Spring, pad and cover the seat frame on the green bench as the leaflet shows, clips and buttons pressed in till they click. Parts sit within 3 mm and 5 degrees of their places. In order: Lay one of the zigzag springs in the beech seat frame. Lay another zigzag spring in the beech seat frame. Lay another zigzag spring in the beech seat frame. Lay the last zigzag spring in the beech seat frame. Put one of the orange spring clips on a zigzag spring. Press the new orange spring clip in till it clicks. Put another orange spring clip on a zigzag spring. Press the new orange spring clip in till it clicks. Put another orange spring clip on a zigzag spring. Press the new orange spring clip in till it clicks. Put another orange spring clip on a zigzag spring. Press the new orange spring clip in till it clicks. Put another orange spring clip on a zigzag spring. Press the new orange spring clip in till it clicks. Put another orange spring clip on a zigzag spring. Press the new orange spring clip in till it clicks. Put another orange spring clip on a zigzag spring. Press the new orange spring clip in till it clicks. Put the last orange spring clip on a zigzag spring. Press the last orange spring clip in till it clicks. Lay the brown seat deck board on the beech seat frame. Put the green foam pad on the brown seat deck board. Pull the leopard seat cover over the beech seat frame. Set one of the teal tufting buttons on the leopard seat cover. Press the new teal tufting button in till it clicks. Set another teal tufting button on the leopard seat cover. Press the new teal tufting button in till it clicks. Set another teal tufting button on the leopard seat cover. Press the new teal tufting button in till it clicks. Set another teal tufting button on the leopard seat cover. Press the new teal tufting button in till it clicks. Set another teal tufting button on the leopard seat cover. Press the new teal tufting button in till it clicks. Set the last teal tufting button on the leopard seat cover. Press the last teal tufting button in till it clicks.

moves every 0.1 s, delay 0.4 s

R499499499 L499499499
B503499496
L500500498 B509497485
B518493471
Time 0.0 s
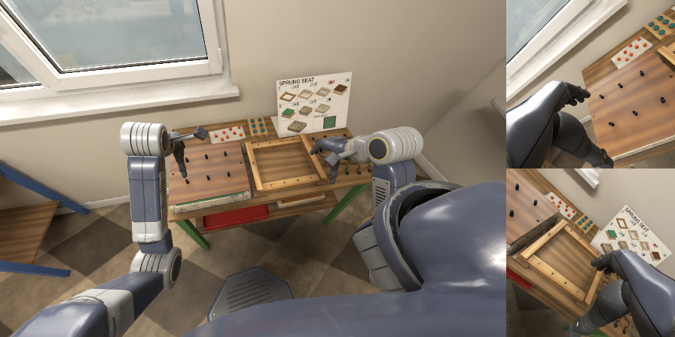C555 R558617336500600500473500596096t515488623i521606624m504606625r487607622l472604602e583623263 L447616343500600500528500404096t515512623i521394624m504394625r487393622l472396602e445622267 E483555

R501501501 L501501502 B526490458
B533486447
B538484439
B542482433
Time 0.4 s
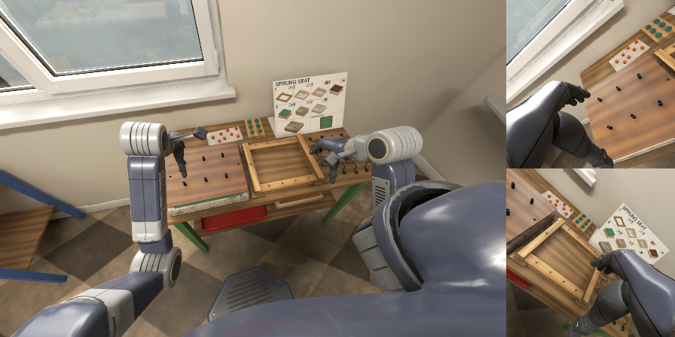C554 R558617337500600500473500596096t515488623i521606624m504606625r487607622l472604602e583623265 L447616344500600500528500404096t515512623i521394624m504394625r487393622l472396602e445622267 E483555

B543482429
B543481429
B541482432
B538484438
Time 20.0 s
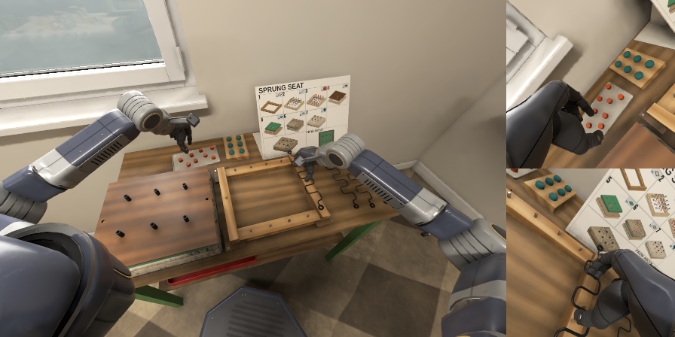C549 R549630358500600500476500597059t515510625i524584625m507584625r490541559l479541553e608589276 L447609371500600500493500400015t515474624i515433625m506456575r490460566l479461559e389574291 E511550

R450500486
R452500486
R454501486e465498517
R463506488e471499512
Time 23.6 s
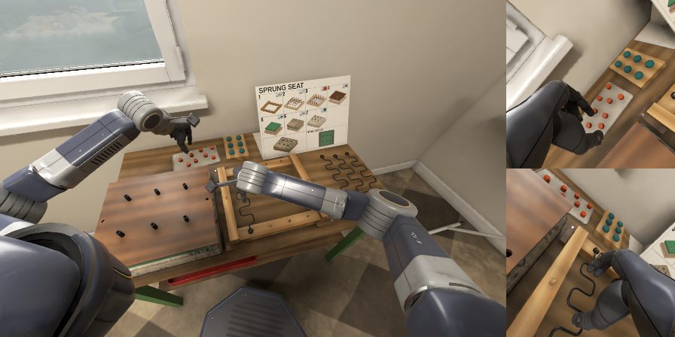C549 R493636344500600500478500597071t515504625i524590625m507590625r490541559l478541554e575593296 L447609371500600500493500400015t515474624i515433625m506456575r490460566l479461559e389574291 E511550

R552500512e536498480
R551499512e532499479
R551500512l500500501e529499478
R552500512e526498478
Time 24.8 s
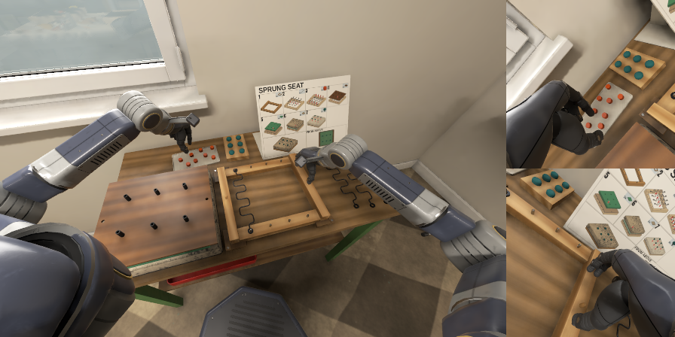C549 R554630358500600500477500597072t515503625i524590625m507590625r490540566l479539559e610589273 L447609371500600500493500400015t515474624i515433625m506456575r490460566l479461559e389574291 E511550

R538506508e502500496
R527512506501500500500e500503497
R514515503
R504513500
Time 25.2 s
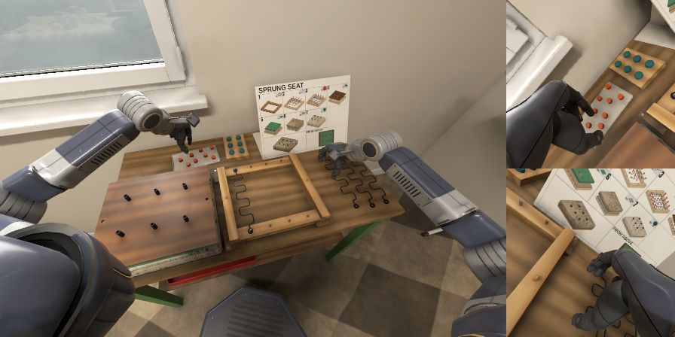C549 R577630364500600500477500597072t515503625i524590625m507590625r490540566l479539559e615587267 L447609371500600500493500400015t515474624i515433625m506456575r490460566l479461559e389574291 E511550

R500508499
hold
hold
hold
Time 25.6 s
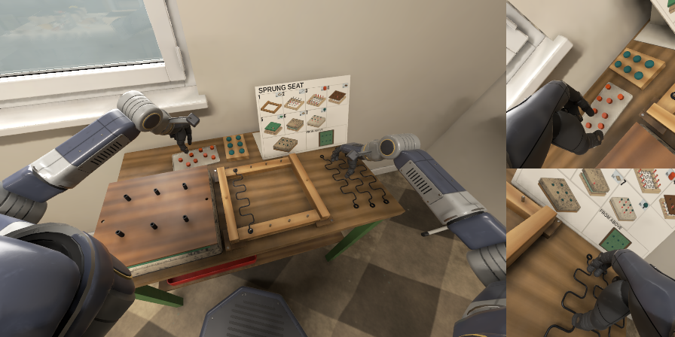C549 R589635367500600500477500597072t515503625i524590625m507590625r490540566l479539559e615588266 L447609371500600500493500400015t515474624i515433625m506456575r490460566l479461559e388574291 E511550

hold
R500507501
R500515502
R500517501
R500516500
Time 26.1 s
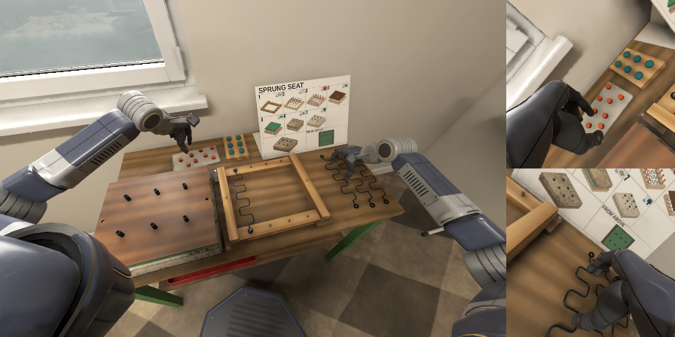C549 R589638367500600500477500597072t515503625i524590625m507590625r490540566l479539559e615589266 L447609371500600500493500400015t515474624i515433625m506456575r490460566l479461559e389574291 E511550

R500513500
R500508499
R500504499
hold
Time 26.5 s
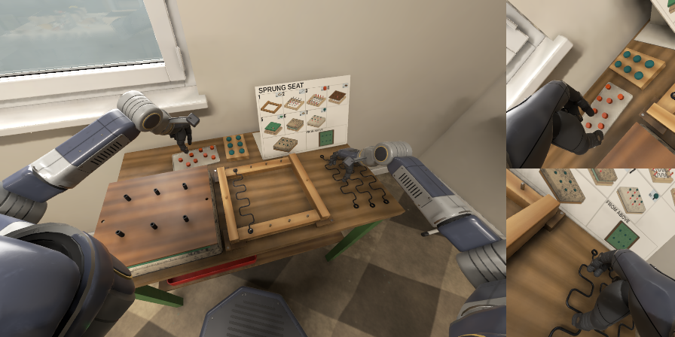C549 R589643368500600500477500597072t515503625i524590625m507590625r490540566l479539559e613592266 L447609371500600500493500400015t515474624i515433625m506456575r490460566l479461559e389574291 E511550

hold
hold
Rt500504500i500495500m500495500
hold
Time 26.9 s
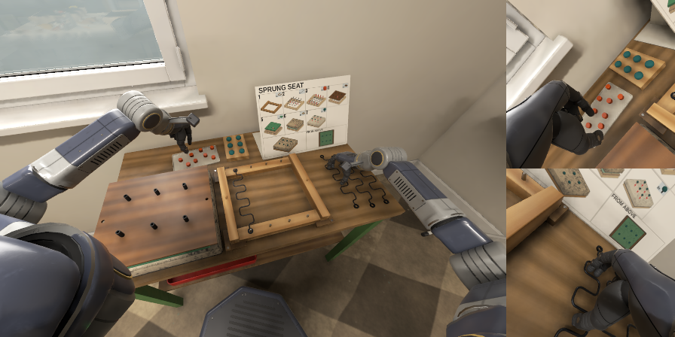C549 R589647368500600500477500597072t515503625i524590625m507590625r490540566l479539559e612594266 L447609371500600500493500400015t515474624i515433625m506456575r490460566l479461559e389574291 E511550

Rt500504500i500495500m500495500
Rt500504500i500496500m500495500
Rt500504500
Rt499500500i499500500m500499500
Rt500505500i499498500m500498500r500500499l500501499
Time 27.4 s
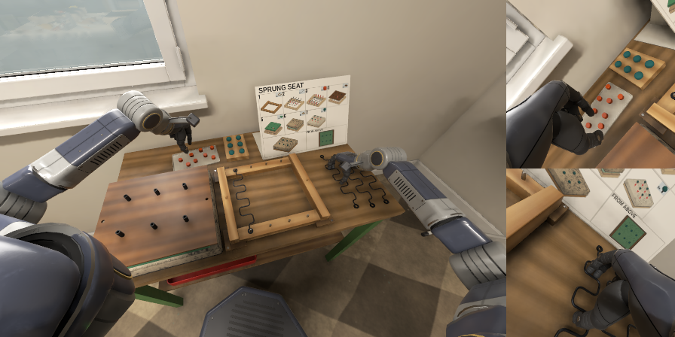C549 R589647368500600500477500597064t515507625i524586625m507586625r490540566l479539559e612594266 L447609371500600500493500400015t515474624i515433625m506456575r490460566l479461559e389574291 E511550

Rt500507500i499497500m500497499r500500497l501501498
R500496499t500508500i500496500l501501497
R500490499i500496500m500496500r500500497
R501479499m500496500r500500497l500500498
R500467499r500500497l500500498e507483504
R492463497r500500497l500500498e507482505
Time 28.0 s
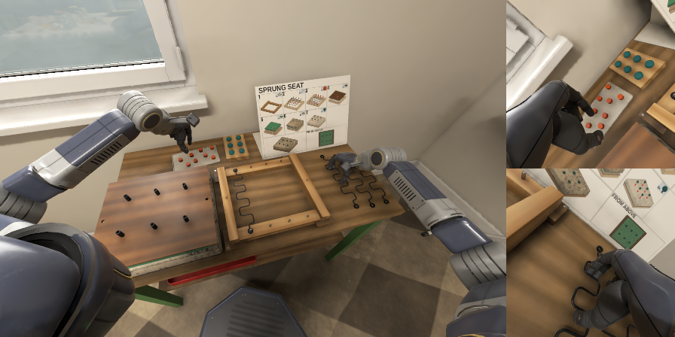C549 R589647368500600500477500597060t515509625i523583625m507583625r490540564l479539558e612594266 L447609371500600500493500400015t515474624i515433625m506456575r490460566l479461559e389574291 E511550

R480470493e504487505
R467481490r500501498l500501498e500494505
R456491487e496499507
R449498485e493503509
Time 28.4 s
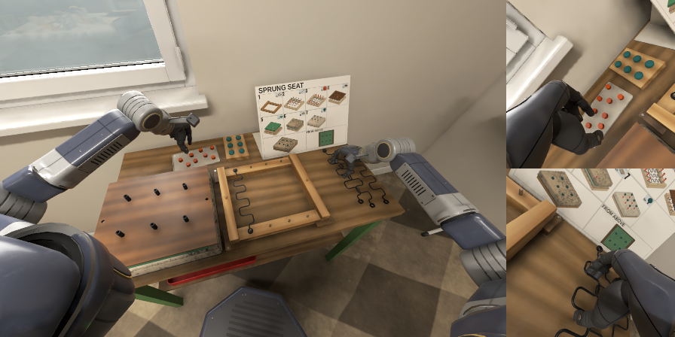C549 R589636368500600501477499597059t515509625i524583626m507583626r490540561l479540555e614590266 L447609371500600500493500400015t515474624i515433625m506456575r490460566l479461559e388574291 E511550

R448500485t501507500r499501499e491504512
R448500485e488503515
R448499485e486503517
R449499485e483503519
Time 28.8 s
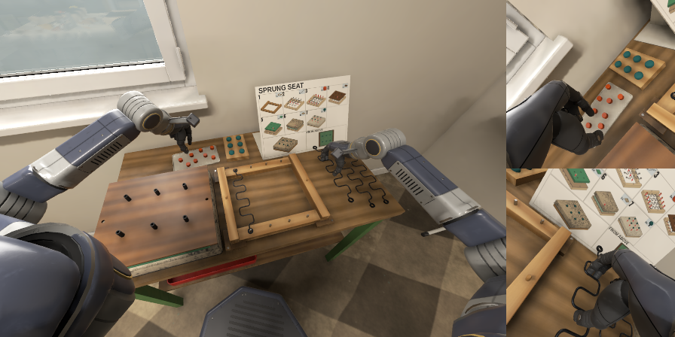C549 R573629363500600501477500597059t515509625i524583626m507583626r490541558l479541552e615587268 L447609371500600500493500400015t515474624i515433625m506456575r490460566l479461559e388574291 E511550

R449499485e480503521
R448499485e477502522
R449500485e474502523
R450500485e473502522
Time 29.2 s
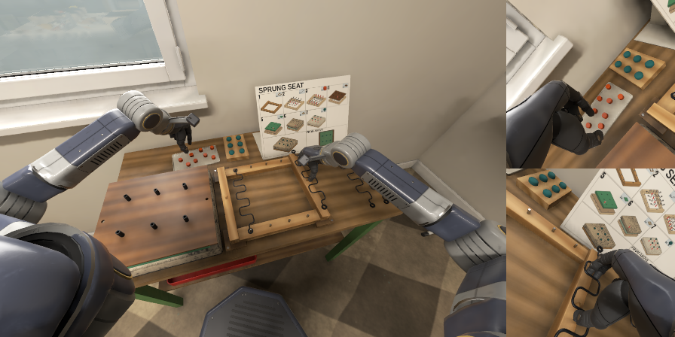C549 R552629358500600501477500597059t515509625i524583626m507583626r490542558l478541552e610588274 L447609371500600500493500400015t515474624i515433625m506456575r490460566l479461559e389574291 E511550

R452501486e471502521
R460504488e473502517
R471509491
R483512494
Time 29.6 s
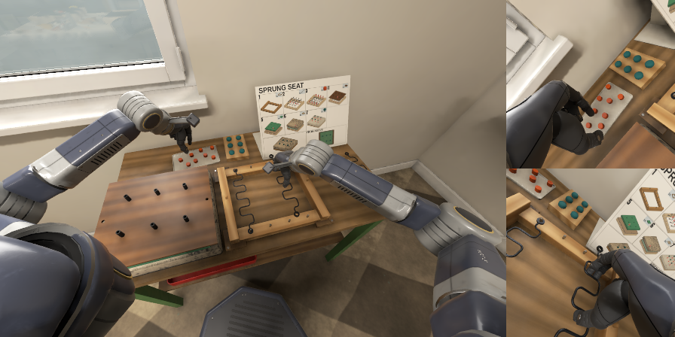C549 R526630352500600500478500597059t515509625i524583626m507583626r490542558l478541552e601589284 L447609371500600500493500400015t515474624i515433625m506456575r490460566l479461559e389574291 E511550

R493514496
R499510498
R501504499
hold
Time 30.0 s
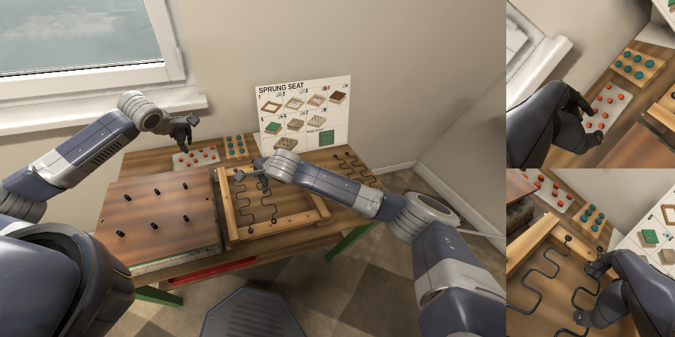C549 R510633348500600500477500597059t515509625i524583626m507583626r490542558l478541552e589590291 L447609371500600500493500400015t515474624i515433625m506456575r490460566l479461559e389574291 E511550

hold
hold
R500501501
R499502502500499500500
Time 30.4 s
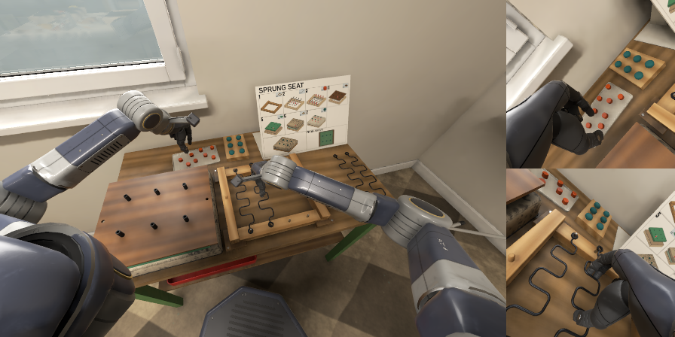C549 R509636347500600500478500597059t515509625i524583626m507583626r490542558l478541552e588593291 L447609371500600500493500400015t515474624i515433625m506456575r490460566l479461559e389574291 E511550

R499502500
R500503499
R501504499
R501504499
R501505499
